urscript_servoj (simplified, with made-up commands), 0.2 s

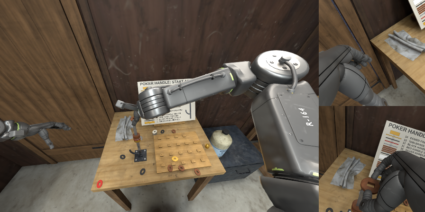R joints 116 29 -104 125 63 -68 126, 462 21 302, 7 43 -90, 98 -19 -1, 13, tips 14 21 91, 15 55 92, 5 38 56, -8 35 50, -18 34 45. L joints 110 78 -120 94 117 -44 -6, 521 371 201, -9 -33 -94, -97 26 0, 81, tips 13 10 103, 18 -89 104, 3 -90 105, -11 -90 102, -24 -88 86. Torso joints 719. Base. Camera 138 -16 621, 76 -16 -62, -21 -98 0
right: servoj([2.0174, 0.5091, -1.8114, 2.1845, 1.1012, -1.1863, 2.1948])
right: rq_move(214)
right: set_thumb([0.014, 0.021, 0.091])
right: set_index([0.015, 0.055, 0.092])
right: set_middle([0.005, 0.038, 0.056])
right: set_ring([-0.008, 0.035, 0.050])
right: set_little([-0.018, 0.034, 0.045])
left: servoj([1.9229, 1.3608, -2.0936, 1.6327, 2.0456, -0.7605, -0.1054])
left: rq_move(0)
left: set_thumb([0.013, 0.010, 0.103])
left: set_index([0.018, -0.089, 0.104])
left: set_middle([0.003, -0.090, 0.105])
left: set_ring([-0.011, -0.090, 0.102])
left: set_little([-0.024, -0.088, 0.086])
set_torso([0.719])
set_base([0.000, 0.000, 0.0000])

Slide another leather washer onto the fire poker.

right: servoj([1.9984, 0.4869, -1.8082, 2.1577, 1.1029, -1.1762, 2.1988])
right: rq_move(226)
right: set_thumb([0.014, 0.022, 0.090])
right: set_index([0.015, 0.051, 0.090])
right: set_little([-0.017, 0.034, 0.045])
left: servoj([1.9234, 1.3609, -2.0936, 1.6336, 2.0451, -0.7605, -0.1044])
set_base([0.000, 0.000, 0.0002])
